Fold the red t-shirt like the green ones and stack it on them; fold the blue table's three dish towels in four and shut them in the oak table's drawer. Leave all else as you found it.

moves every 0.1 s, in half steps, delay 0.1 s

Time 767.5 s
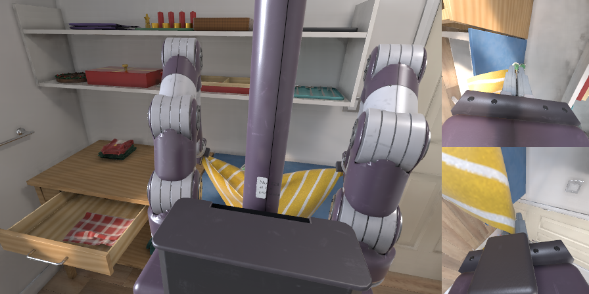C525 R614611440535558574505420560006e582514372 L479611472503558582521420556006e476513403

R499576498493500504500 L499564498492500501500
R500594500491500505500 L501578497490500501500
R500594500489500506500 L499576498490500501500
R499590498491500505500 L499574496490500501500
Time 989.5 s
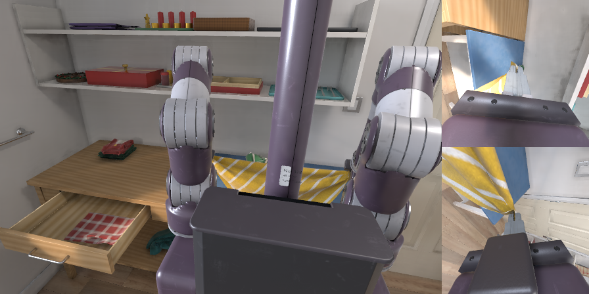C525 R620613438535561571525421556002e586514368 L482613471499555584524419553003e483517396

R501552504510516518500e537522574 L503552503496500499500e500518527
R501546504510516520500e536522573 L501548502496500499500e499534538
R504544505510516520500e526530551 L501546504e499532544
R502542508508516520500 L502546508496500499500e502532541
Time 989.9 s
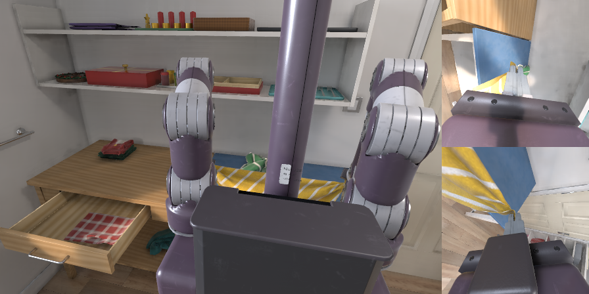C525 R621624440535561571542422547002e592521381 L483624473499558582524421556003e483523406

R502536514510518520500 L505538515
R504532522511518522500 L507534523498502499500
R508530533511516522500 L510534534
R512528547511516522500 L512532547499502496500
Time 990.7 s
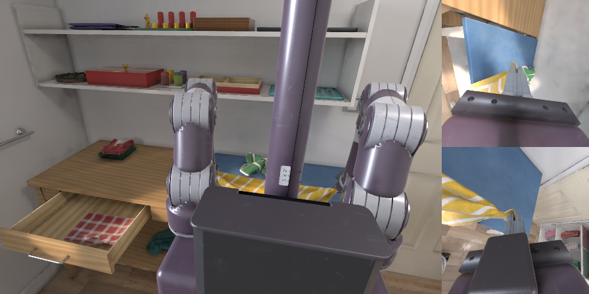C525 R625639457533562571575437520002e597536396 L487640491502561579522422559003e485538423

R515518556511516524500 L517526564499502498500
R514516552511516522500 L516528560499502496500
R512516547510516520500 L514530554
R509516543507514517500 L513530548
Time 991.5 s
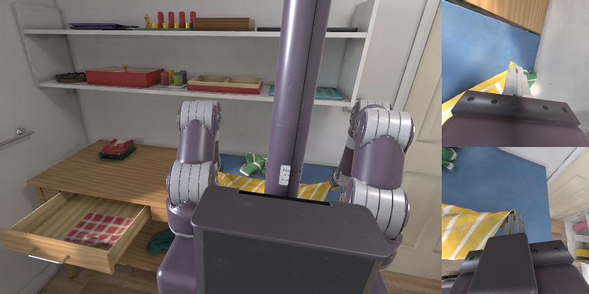C525 R630649479530562573592461495002e600549407 L494654516505561579521422559003e488557436

R507514536507512515500 L511530545504500499500
R508512533507512515500 L511530543504500499500
R507512531507512515500 L511530543
R505512530507512517500 L510530541502500499500
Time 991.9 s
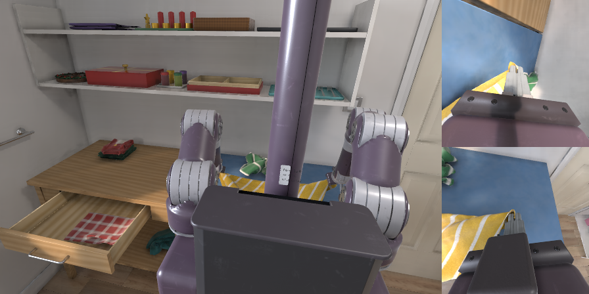C525 R632652487530562573595472485002e601556411 L496661527506560580520421557003e489569441

R505510530507512517500 L510530539504500499500
R504510528507510515500 L512530538
R504508526507510515500 L512532538
R504508522507512515500 L508530535504502499500
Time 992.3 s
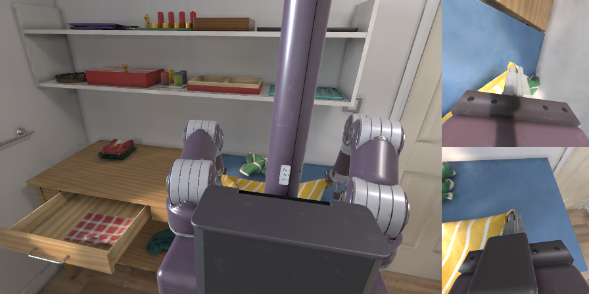C525 R633655494529562573596484476002e602561414 L499669536507558581520420556003e490582443

R502502514 L504516520
hold
R499496496 L500494500
hold
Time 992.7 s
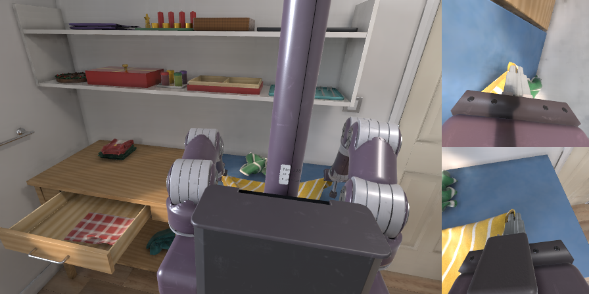C525 R633656497529562573595489472002e602564415 L500672540508557582520419555003e490590444

hold
hold
hold
hold
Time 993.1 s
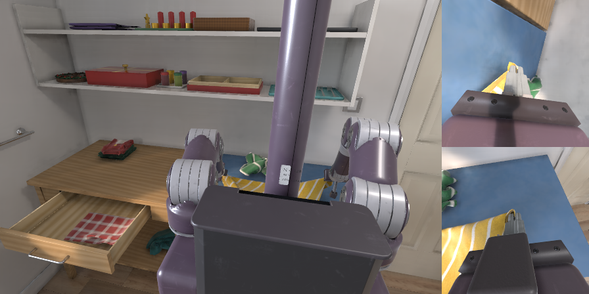C525 R633656497529562573595489472002e602564415 L500672540508557582520419555003e490591444

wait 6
L499504498499500498510
L499510496498500499522
L501512496
L503512495498500501513
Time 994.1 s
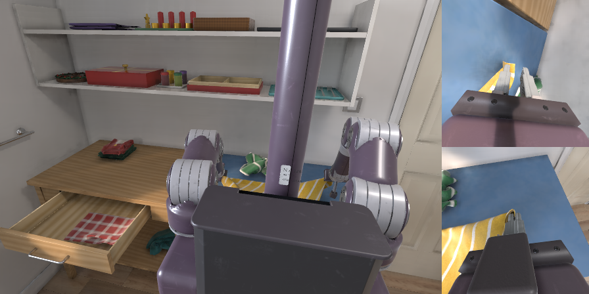C525 R633656497529562573595489472002e602564415 L500674540508558581520419556025e490592444

L503512495
L500510494
L499506496
hold
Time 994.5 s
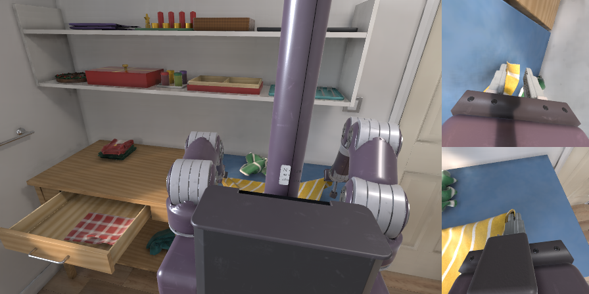C525 R633656497529562573595489472002e602564415 L500676540508558581520420556037e490594443

hold
L487470471496498501505
L474438443495498504510
R499496496502500501500 L473430433497498503500
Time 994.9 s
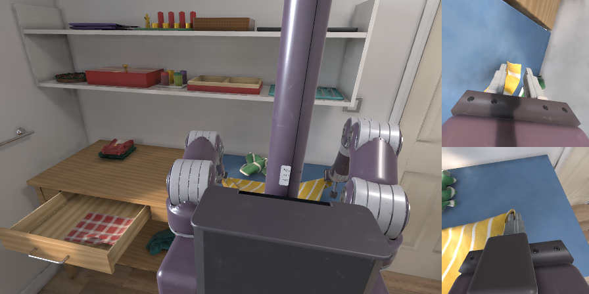C525 R633657497529562573595489472002e602564415 L499675538507559580520420557039e490590443

L477450425497500503500
L481472424
L487490422502500499500
R500498500 L492500419506500498500
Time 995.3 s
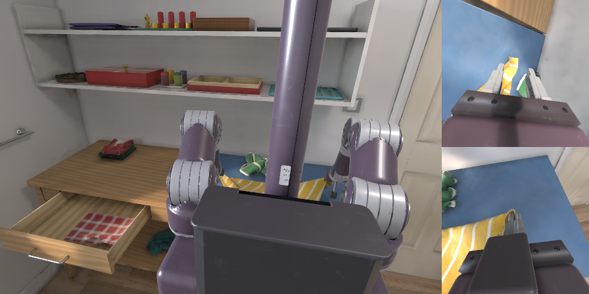C525 R633656496528561574595490472002e602564415 L495664524506560579521421558047e488570440

L499500413508500498500
L504498411508500498500
L508498410507502496500
L511500413507502496500
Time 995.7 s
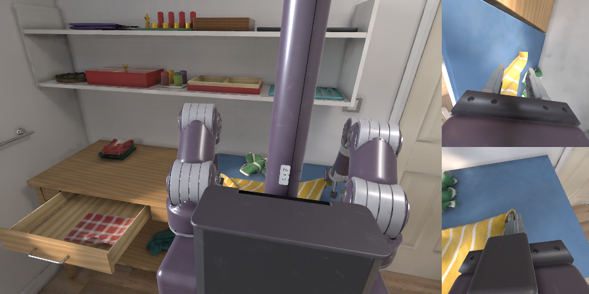C525 R633656497528562574595490472002e602564415 L494663506506557582520419555047e489565435

L512502415507502496500
L517510411510506493500
L521518410516512489503
L527530408517514487500
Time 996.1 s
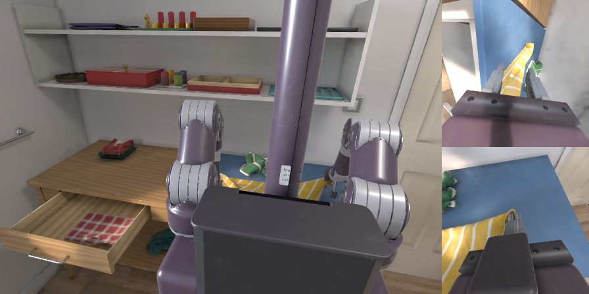C525 R633656497528561574595490472002e602564415 L496664488509553585519416550047e490566431

L530540414516516483500
L532546426516516483500
L532548440516516483500
L529548458517514487500
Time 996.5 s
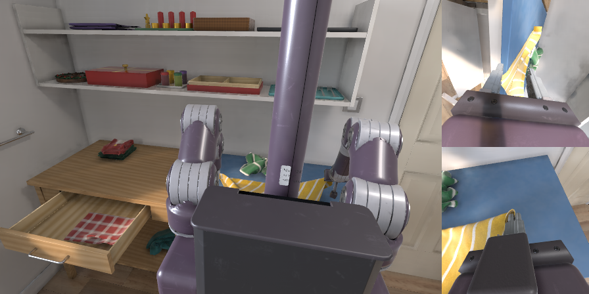C525 R633656497528561574595490472002e602564415 L503672469524540589514408537050e490582428

L525546474518512490500
L521546481519512492500
L516544485517510493500
L509528489
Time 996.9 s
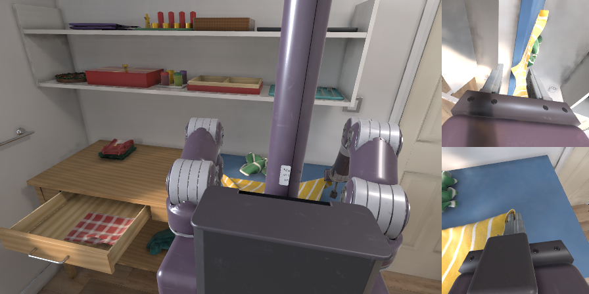C525 R633656497528561574595490472002e602564415 L509683463535525590509403524050e490601423

L505508494504502499500
hold
L499498498
L501498502
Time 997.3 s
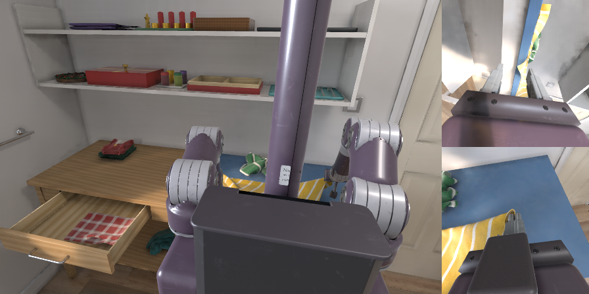C525 R633656497528561574595490472002e602564415 L510686462538520590508402519050e490608421

R499498498 L518500524499502498500
L537498545501506498497
L542498548501506498500
L535498542502504499500
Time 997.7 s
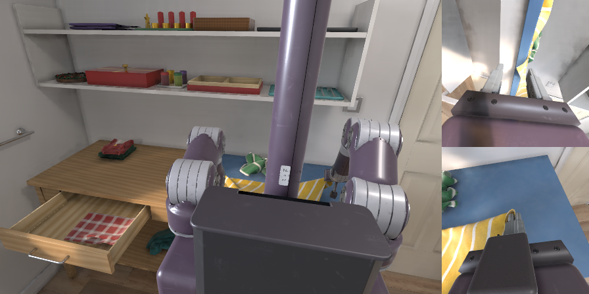C525 R633656497528561574595490472002e602564415 L514686467540520590507402518047e492608422

L525496528504504499500
L513494517504504501491
L506492505
L500486500500500500494
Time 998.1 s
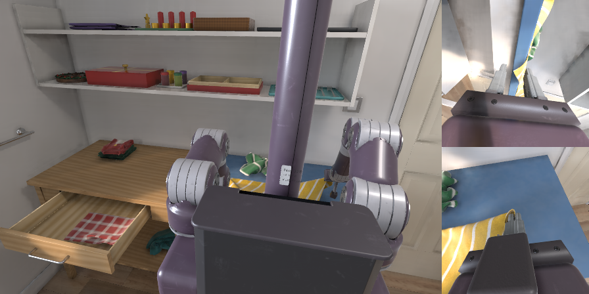C525 R633656497528561574595490472002e602564415 L520686474543517589507401516038e495608423

L499484496
L499484496500500500489
hold
L498496501500500500490
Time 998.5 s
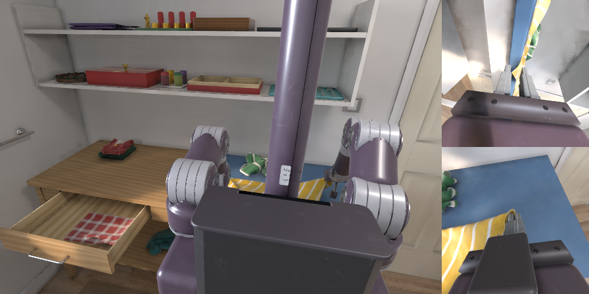C525 R633656497528561574595490472002e602564415 L520683474543518589508402516021e496605424

L499498502
L501498504500500500489
L501498504
L501500502
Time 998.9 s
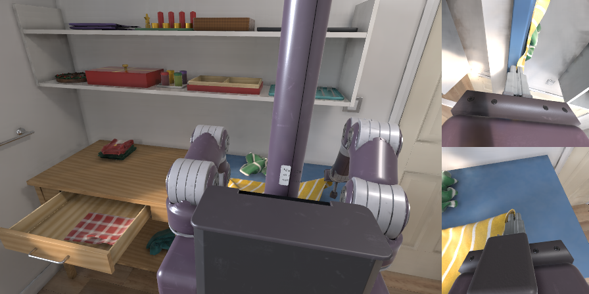C525 R633656497528561574595490472002e602564415 L520683475543518589508402516002e496605424

hold
hold
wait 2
R479472485502504508500 L498494494498500501500
R460446472504508513500 L497488490496498501500
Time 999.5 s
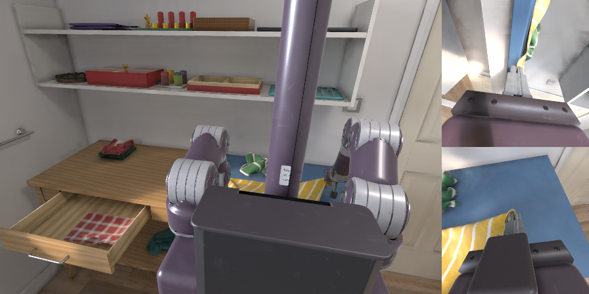C525 R633656497528561574595490472002e602564415 L521683475543518589508402516002e496605424

R453434468505508517500 L497484490496498501500
R453434468503508518500 L497486489496498501500
R453436470503508518500 L497484490496498501500
R455436470504508520500 L497484490494496502500
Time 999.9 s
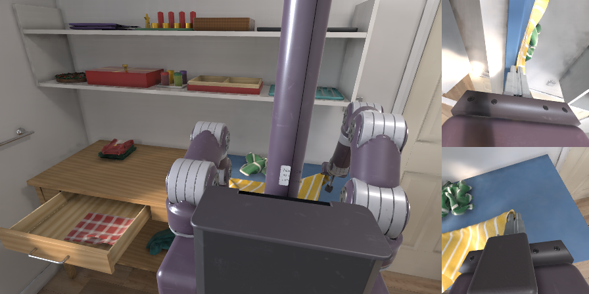C525 R624644491526562574594501466002e597550411 L520681473541521589509402519002e497601425

R457436469504508520500 L497484489495496504500
R457436467503508518500 L497482489497498503500
R459436467505508517500 L497480489496498501500
R459436468503508518500 L495480491496496501500
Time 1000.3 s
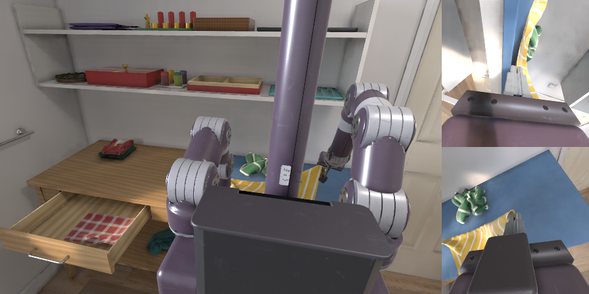C525 R615630484522563574591514461002e592536403 L519677471539525589510403523002e498595425

R461436468503508518500 L495482491494496502500
R463436467503508518500 L497480489495498504500
R465434467503508518500 L497478489497498503500
R466434464501508518500 L497480489496498501500
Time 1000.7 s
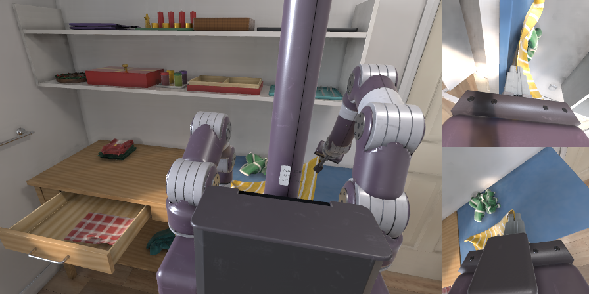C525 R607617477519563575586527456002e587524393 L519673469536529589511404527002e500589425

R466432464504510520500 L495480489494496500500
R466428464506510519500 L495478489492496500500
R466424462506510519500 L494478487490498501500
R467420460504510522500 L492478486490498501500
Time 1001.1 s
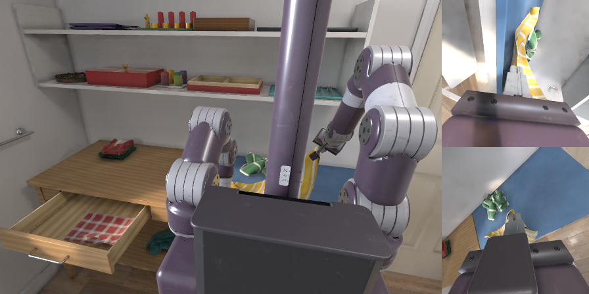C525 R601605471516564575579538452002e582514380 L518670467534533588511405531002e501583425

R466416458504510522500 L490476486492496500500
R466414458504510520500 L490476486492496500500
R467416460504510520500 L490476486490496503500
R468424462504510520500 L490476488490496503500
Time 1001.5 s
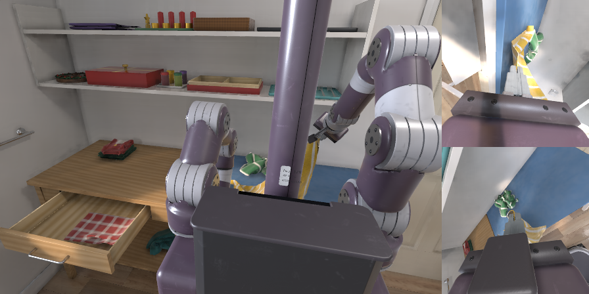C525 R594585461512563577567552447002e578505363 L516664464532540586511408539002e500574424

R476444470503508516500 L491480492494496500500
R483462480502506512500 L494486493496496501500
R488470487501504510500 L494488495496498501500
R492474486500504508500 L495488497496498501500
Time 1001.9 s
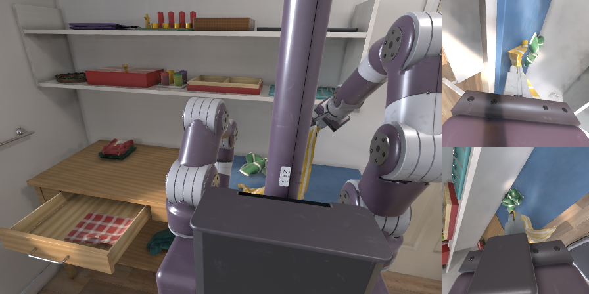C525 R589573455510562578558560444002e575502350 L514660462529545585511411544002e500568423

R489474484502504508500 L494488495
R485468477503504511500 L491480492496498501500
R481460472503508516500 L487472491492496502500
R483464470503510518500 L485466492490494503500
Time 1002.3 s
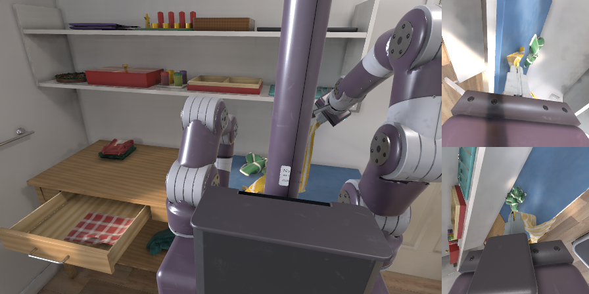C525 R587568453509562578553563443002e575500344 L513658461528547584511412546002e500563423

R488474472503512518500 L485464492490494503500
R497488476499512517500 L484458496489496505500
R506500477494514516500 L482452501488496508500
R518510476493516512500 L478442503488496510500
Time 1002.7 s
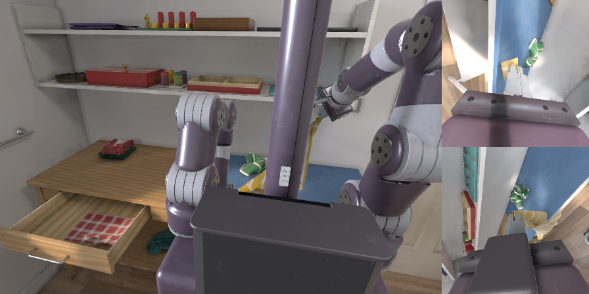C525 R584561447507562578540570441002e574499337 L510651459524553581511415552002e498551420

R530520474492518509500 L474434504488496510500
R542524473492520507500 L470428505486496510500
R548528473492520507500 L468422505487496512500
R552532472491520505500 L466420504487496512500
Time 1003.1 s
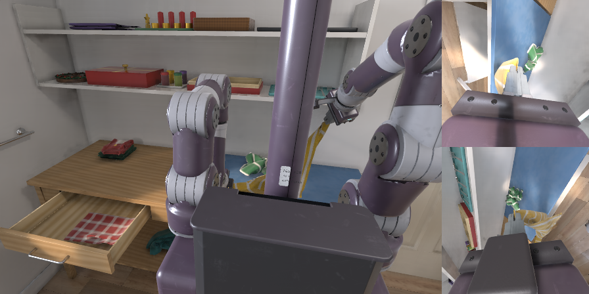C525 R590565441511567573524570432002e573499335 L504636460517563576515422561002e493531413

R553536474491520505500 L466420504486496510500
R549536475491520505500e500500513 L468422505486496510500e478426435
R545538476492520507500e498500509 L472424504486498510500e482434441
R539540478492520507500 L475428501486498508500e485444442
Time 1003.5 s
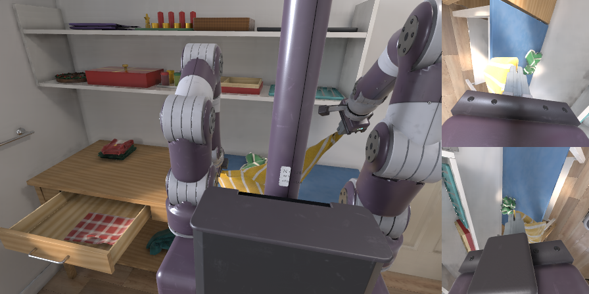C525 R600573436518572567511566425002e572499338 L497619460510571570519430569002e488513398

R534542481490518507500e505492517 L477432501487498506500e487456443
R530546483490518509500 L477434501487498506500e490464447
R527552486490518509500e506502519 L479438498487498506500e491472450
R523550487492516509500e507510517 L481440499489498505500e494468466
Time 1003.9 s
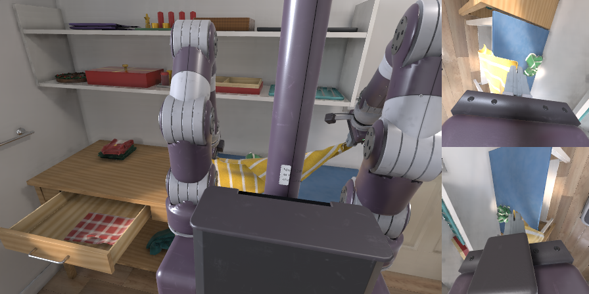C525 R606581433521577560498561421002e573499344 L493607460507577563521437575002e485503385

R519546488494512508500e505512511 L483452499490500503500e496474478
R518538490493512506500 L484460501493498504500e496482480
R513524494 L488476502495498504500
Re512476526
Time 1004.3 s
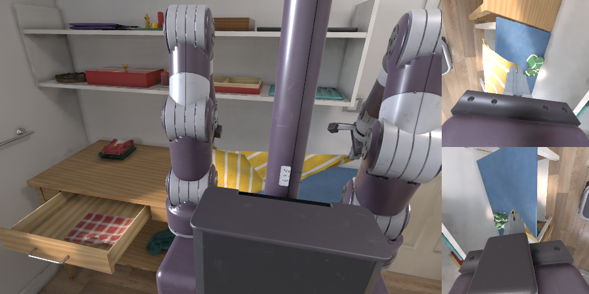C525 R611593430522583552484556418002e576501350 L490594459504582557522444580002e484498378

hold
L492498502
hold
hold
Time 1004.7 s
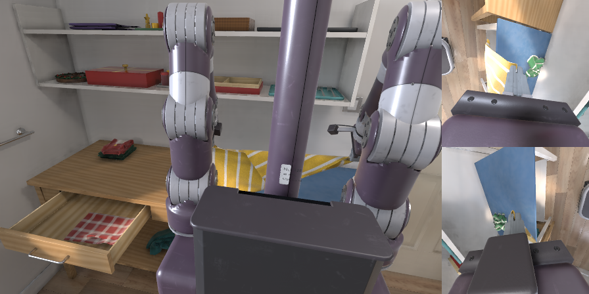C525 R611594430522583551483555418002e577499353 L490594459504583555523445581002e484498378

hold
R505498496
hold
hold
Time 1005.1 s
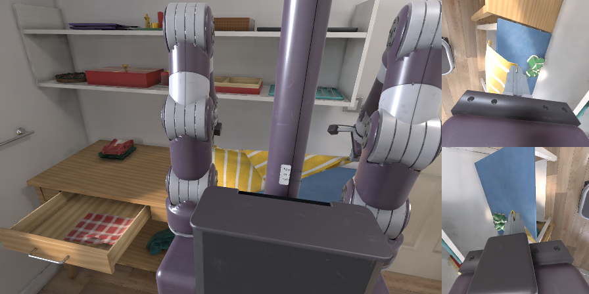C525 R611594430522583551483555418002e577499353 L490594459504583555523445581002e484498378

hold
hold
hold
hold
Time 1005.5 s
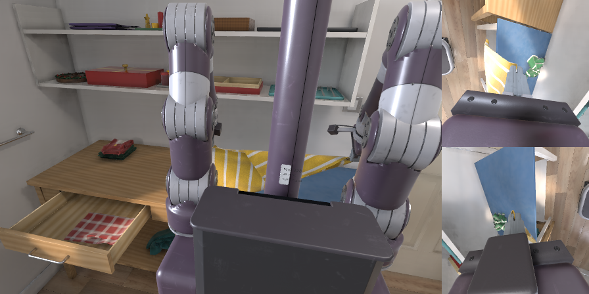C525 R611594430522583551483555418002e577499353 L490594459504583555523445581002e484498378

hold
hold
hold
hold
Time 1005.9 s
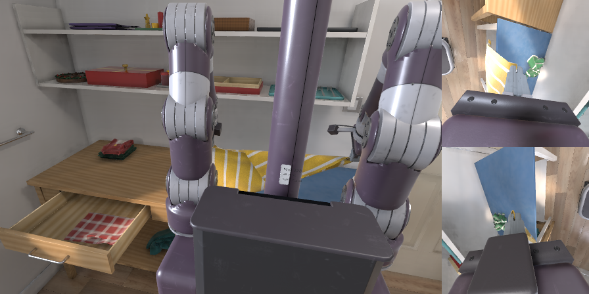C525 R611594430522583551483555418002e577499353 L490594459504583555523445581002e484498378

hold
hold
hold
hold
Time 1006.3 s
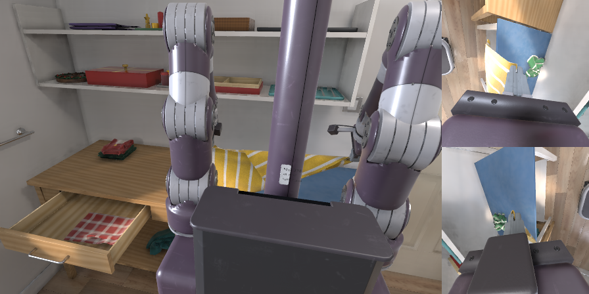C525 R611594430522583551483555418002e577499353 L490594459504583555523445581002e484498378

hold
R492478507504500501500 L506514498502500499500
R480458517509498502500e494496487 L522532496503500495500e503518510
R471452521511498503500e488496472 L531542493504502493500
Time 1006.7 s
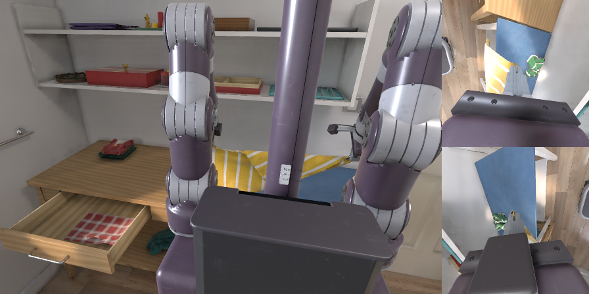C525 R610592431522582552483556419002e577498352 L490595459504583556522445580002e484498379

R463452524512498505500e492500481 L541546490504504493500e504540501
R456450528512496505500 L547548488502504491500e508532512
R452450527512494507500 L548550486502502491500e513520538
R447448531514492506500e497498489 L549554489502502491500e522510560
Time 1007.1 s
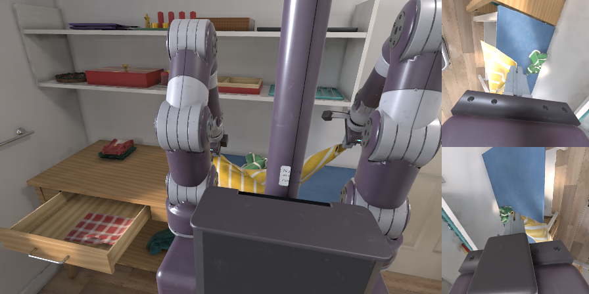C525 R604582436519579559482562423002e575497347 L498605457510581557521442579002e485505381

R441448532514490506500e497502476 L552560491501504489500e528516571
R435446534515490508500e499504477 L554564492501504489500e532526572
R429444536516490510500e501504483 L554566492501504489500
R427444535514488511500 L554566492498504488500
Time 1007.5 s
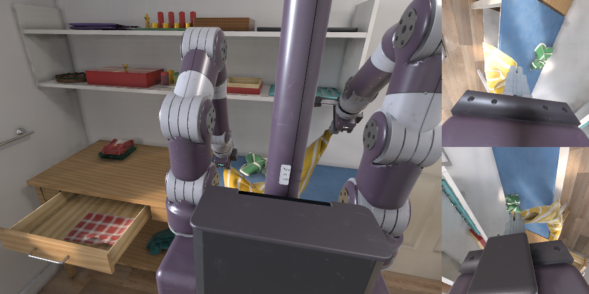C525 R592572442512573567483568429002e574497343 L508617455515580557518441578002e491508395

R424448533514488511500 L556568492498506488500
R426454533514488511500 L558564491498506488500
R430460532514488511500 L560562490498504488500
R434464530513486509500 L561558488497506490500
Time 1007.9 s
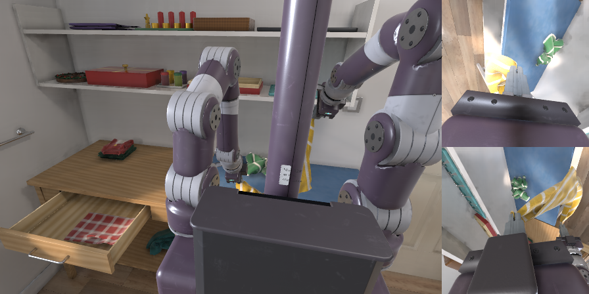C525 R578562450502567574483573434002e575497342 L519631454523579556516440578002e500519407

R438466529510486505500 L561554486497508490500
R439470527508488506500 L562550485497508490500
R439472527508488506500 L567550486495508491500
R441472526509488503500 L569550486495508491500
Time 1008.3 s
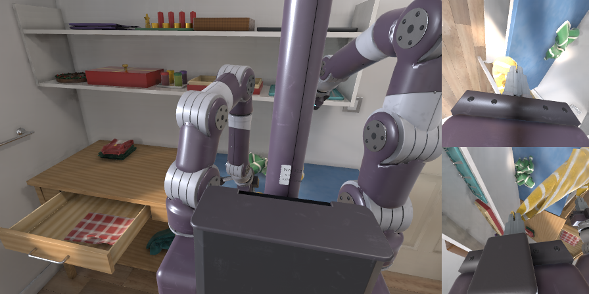C525 R565555456493562578485577437002e575497345 L532643452530579553515441579002e510530413

R442474524509488503500 L569546486496510493500
R444478523509488503500 L571544485496510493500
R444480523509488503500 L572542482493508492500
R446482522509488503500 L574540482493508492500
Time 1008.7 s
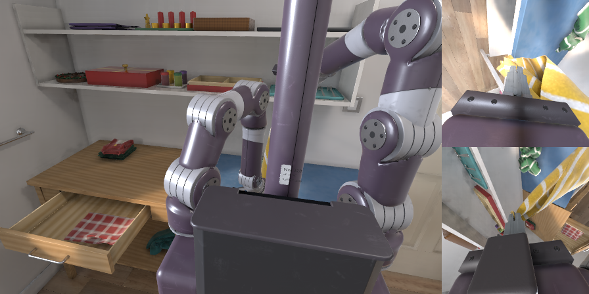C525 R554551462485558580488580441002e575497350 L547653450537579549517442580002e520540415

R451488519509490502500 L570536483496508493500
R467492510 L545522489
R484494501504496501500
R493494496 L501500496
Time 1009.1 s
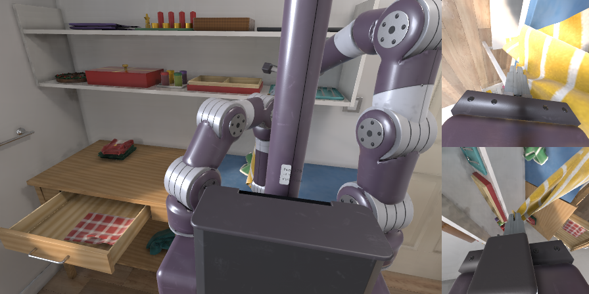C525 R546549467480554582491582444002e574497354 L560661448543579544518444581002e528548414

hold
R497498497500500500500
L500500500498500501500
hold
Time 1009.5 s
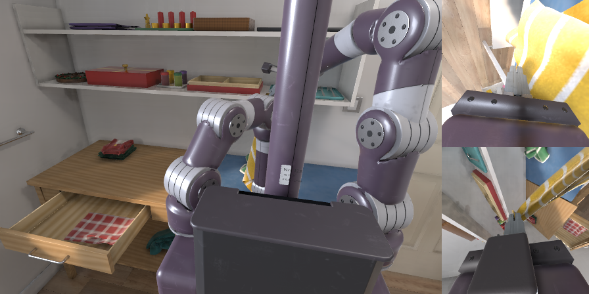C525 R545549467479553582491583444002e574497354 L561661447543579544518444581002e528548414

L499498498
hold
hold
R499496496
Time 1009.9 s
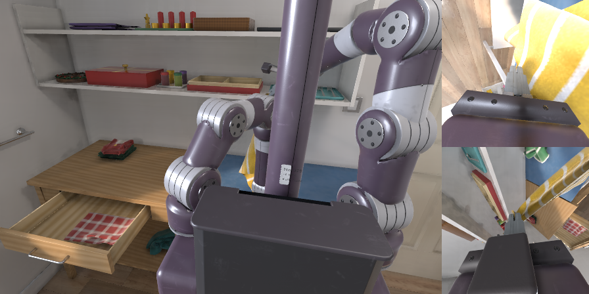C525 R545549467479553582491582444002e574497354 L561661447543579544518445581002e528548414

hold
hold
hold
hold
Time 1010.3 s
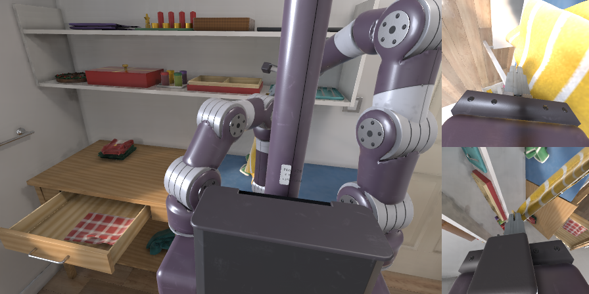C525 R545549466479553582491582444002e574497354 L561661447543579544518445581002e528548414

hold
hold
hold
hold
